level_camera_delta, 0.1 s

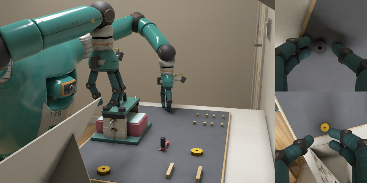R -95 275 886, 0 100 0, 86 0 -51, 24, tips 0 -21 146, 12 20 146, -12 20 147. L 119 456 1373, 1 100 1, 10 1 -99, 36, tips 0 27 145, 12 -26 147, -12 -26 146. Base. Camera 1285, -1 27 96, 100 2 0

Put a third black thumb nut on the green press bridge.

R500500500500500500501t500500500i500500500m500500500 L500500500500500500495t500496500i500504500m500504500 B500500500
